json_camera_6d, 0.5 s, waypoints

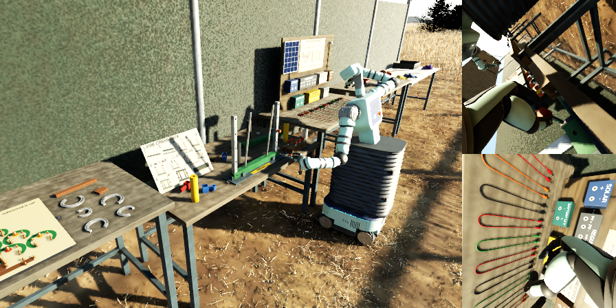R 1096 -610 2615, 50 41 77, -87 19 46, 15, tips 14 20 90, 14 59 92, 6 36 62. L 422 12 2003, -73 -16 67, -67 36 -65, 13, tips 14 -25 104, 21 -50 106, 6 -51 105. Base. Camera 883, -2 -91 -41
{"right": {"position": [1.096, -0.610, 2.615], "rotation": [-0.043, 0.894, -0.445, -0.868, 0.187, 0.461], "gripper": 0.015, "thumb": [0.014, 0.020, 0.090], "index": [0.014, 0.059, 0.092], "middle": [0.006, 0.036, 0.062]}, "left": {"position": [0.422, 0.012, 2.003], "rotation": [0.137, 0.922, 0.363, -0.672, 0.355, -0.649], "gripper": 0.013, "thumb": [0.014, -0.025, 0.104], "index": [0.021, -0.050, 0.106], "middle": [0.006, -0.051, 0.105]}, "base": [0.000, 0.000, 0.000]}

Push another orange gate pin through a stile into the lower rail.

{"right": {"position": [1.095, -0.610, 2.615], "rotation": [-0.043, 0.894, -0.445, -0.867, 0.188, 0.461], "gripper": 0.015, "thumb": [0.014, 0.020, 0.090], "index": [0.015, 0.059, 0.091], "middle": [0.006, 0.036, 0.062]}, "left": {"position": [0.403, 0.027, 1.999], "rotation": [0.032, 0.918, 0.396, -0.686, 0.308, -0.659], "gripper": 0.001, "thumb": [0.014, -0.037, 0.101], "index": [0.019, -0.042, 0.103], "middle": [0.005, -0.047, 0.103]}, "base": [0.000, 0.000, 0.000]}
